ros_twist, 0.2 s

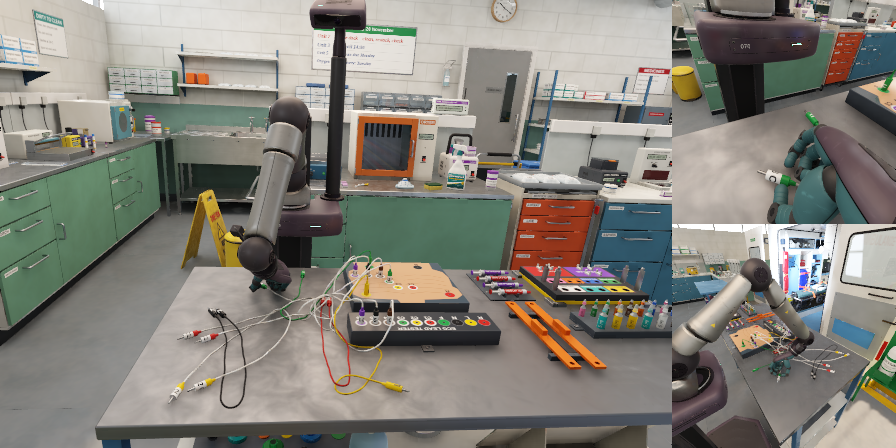R 375 -56 4, -40 -35 -85, -70 71 4, 11, tips 17 28 106, 18 66 107, 6 43 74, -10 40 66, -21 39 59. Base. Camera 1384 43 506, -95 9 -30, 7 100 5

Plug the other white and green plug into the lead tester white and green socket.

twist: {linear: {x: -0.006, y: -0.001, z: -0.025}, angular: {x: 0.00, y: 0.00, z: 0.00}}
gripper: {position: 0.011}
thumb: {thumb_x: 0.000, thumb_y: 0.000, thumb_z: 0.000}
index: {index_x: 0.000, index_y: 0.000, index_z: 0.000}
middle: {middle_x: 0.000, middle_y: 0.000, middle_z: 0.000}
ring: {ring_x: 0.000, ring_y: 0.000, ring_z: 0.000}
little: {little_x: 0.000, little_y: 0.000, little_z: 0.000}
cmd_vel: {linear: {x: 0.000, y: 0.000}, angular: {z: 0.00}}
